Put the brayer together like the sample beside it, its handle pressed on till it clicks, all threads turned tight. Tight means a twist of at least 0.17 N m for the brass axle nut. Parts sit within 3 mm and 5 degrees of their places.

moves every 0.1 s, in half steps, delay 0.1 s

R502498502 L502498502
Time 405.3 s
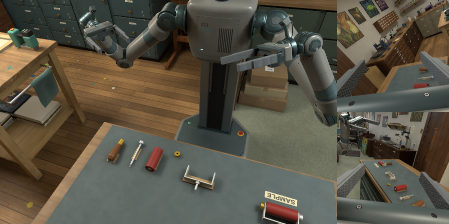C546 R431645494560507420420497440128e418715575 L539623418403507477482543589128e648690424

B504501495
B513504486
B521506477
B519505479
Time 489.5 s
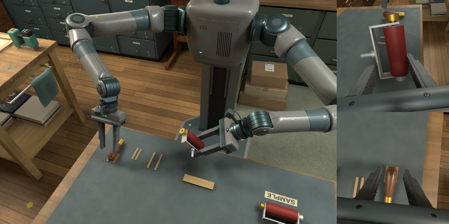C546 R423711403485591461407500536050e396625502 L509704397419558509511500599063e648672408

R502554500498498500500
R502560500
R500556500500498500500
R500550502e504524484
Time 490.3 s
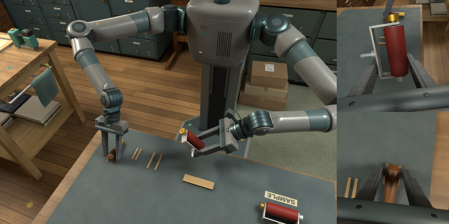C546 R423724403485591460406500535050e396632500 L509704397419558509511500599063e648672408

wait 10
R500498502500500500460
R500498502500500500460
R502498502500500500460
R502498502500500500490
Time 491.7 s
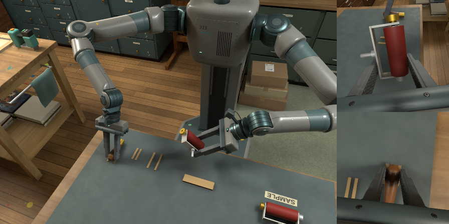C546 R423725403485591460406500535031e396632500 L509704397419558509511500599063e648672408

R502488502500500500490
R502472502500500500490
R506446498
R516420491
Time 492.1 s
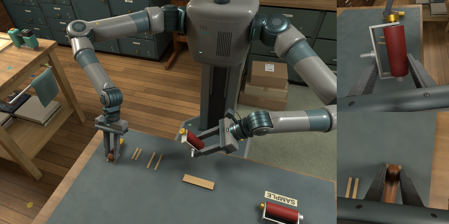C546 R423723403485591460406500535031e396631500 L509704397419558509511500599063e648672408

R541410473500496500500e521454473
R574418446502492500500e542454435
R604436423504488500500e561462406
R625454408504486500500e580474382
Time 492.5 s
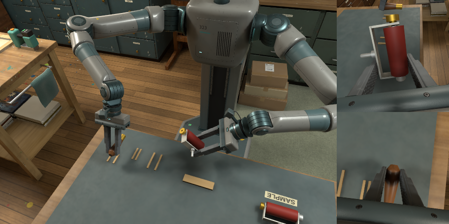C546 R429710398486591460406500533031e398625498 L509704397419558509511500599063e648672408

R635466402504486500500e590486377
R637470400502484500500e598490379
R637474400502484498500e604496383
R637474400502484498500
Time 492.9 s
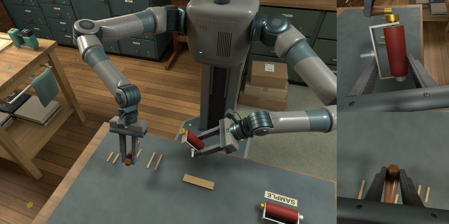C546 R450705382489592462403499526031e410621479 L510704397419558509511500599063e648672407

R637474400502486498500
R637474400502486498500
R637474402502486500500
R637474404502486500500
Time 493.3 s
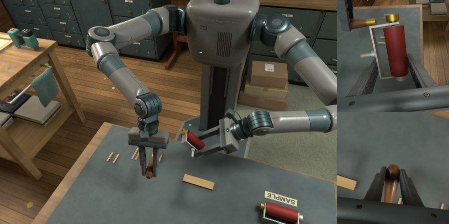C546 R471701365493593463402500518031e428621463 L510704397419558509511500599063e648672408

R633478420502486500500
R628482440
R619488466 L500496504
R608492489e585502467
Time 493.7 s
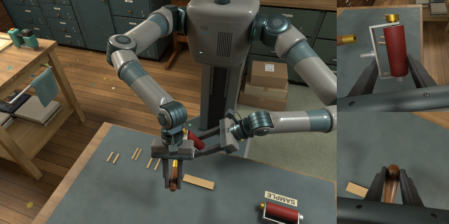C546 R492698352495593465401499511031e448623450 L510704397419558509511500599063e648672408

R586494511e559492480
R555496528
R529496535500498498500
hold
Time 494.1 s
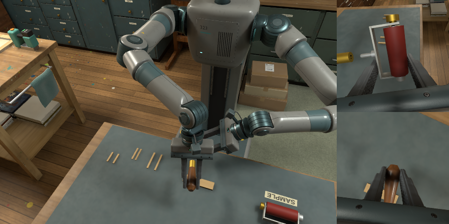C546 R505698353495593464401499511031e458622446 L510704397419558509511500599063e648672408

hold
hold
hold
hold
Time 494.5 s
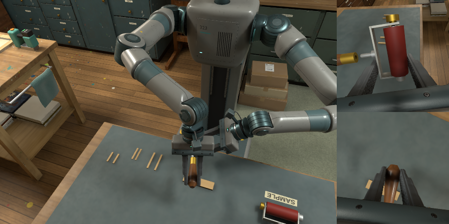C546 R506698355497593464401500510031e457621447 L510704397419558509511500599063e648672408

hold
hold
R496498506
hold
hold
